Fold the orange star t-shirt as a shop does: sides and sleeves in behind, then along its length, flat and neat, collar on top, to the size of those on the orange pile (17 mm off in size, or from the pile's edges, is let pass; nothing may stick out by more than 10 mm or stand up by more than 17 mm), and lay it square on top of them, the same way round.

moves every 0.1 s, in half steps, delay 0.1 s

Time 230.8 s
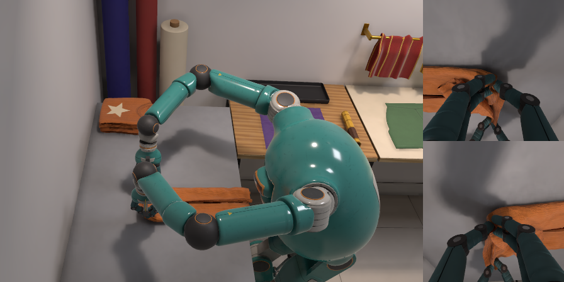C541 R473812543500598480600501505000t500492646i512505647m488505647e514745614 L475814510497598521400499494000t500508646i512495647m488495647e517746437

R520464502498500527500 L520464502498500527500
R520468502498500527500 L520470502498500527500
R523470501498500527500 L524472503498500527500e514466481
R527476502499498525500 L528476504499500525500
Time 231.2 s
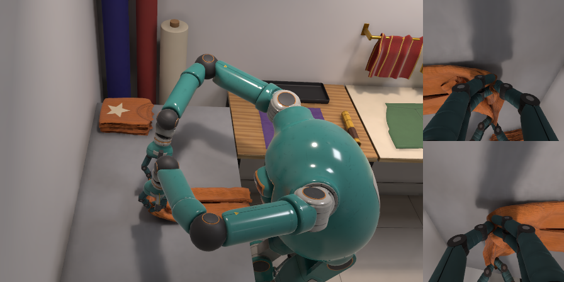C541 R477805543479595479597522505000t500492646i512505647m488505647e519738622 L479806510478596519403478495000t500508646i512495647m488495647e520739431

R528478504497498524500 L528476504499500525500
R528478504497500524500 L527480502499500525500
R529478502498500527500 L526478504498502527500
R529478502498500527500 L528480504498502527500
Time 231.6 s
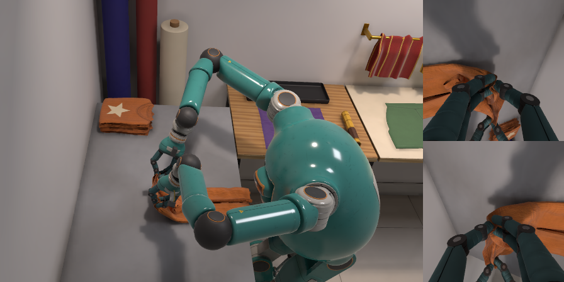C541 R483800544461589477591541505000t500492646i512505647m488505647e524735628 L484801511459589518409459495000t500508646i512495647m488495647e523734428

R527478502499500525500 L528480504499500525500
R525480501499500523500 L526480504499500523500e501488504
R516488503500500515500 L516486503500500515500e500488506
R506496502498500506500
